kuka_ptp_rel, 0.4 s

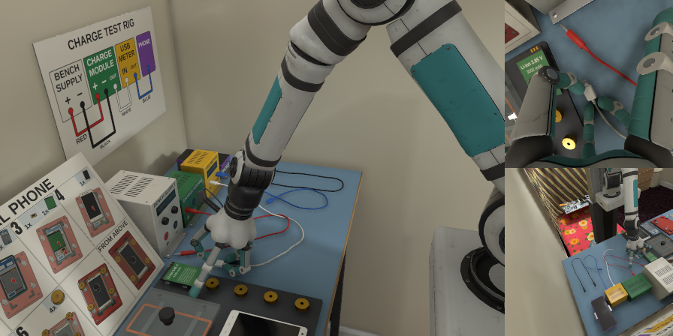R joints 17 33 119 45 15 107, 596 -115 7, 32 8 -94, -92 -22 -33, 29, tips 0 -23 132, 111 -36 131, 13 18 132, -14 18 132, -110 -36 132. Torso joints 647. Base. Camera 272 520 647, 30 -81 -50, -94 -33 -4

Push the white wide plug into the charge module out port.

PTP_REL {A1 0.00, A2 0.13, A3 -0.01, A4 0.28, A5 -0.08, A6 -0.28}
GRIP(19.3)
SET_thumb({thumb_x 0.0, thumb_y 5.0, thumb_z -0.9})
SET_middle({middle_x -3.1, middle_y -4.6, middle_z -0.7})
SET_ring({ring_x 3.1, ring_y -5.2, ring_z -0.4})
SET_little({little_x 0.9, little_y -0.1, little_z 1.0})
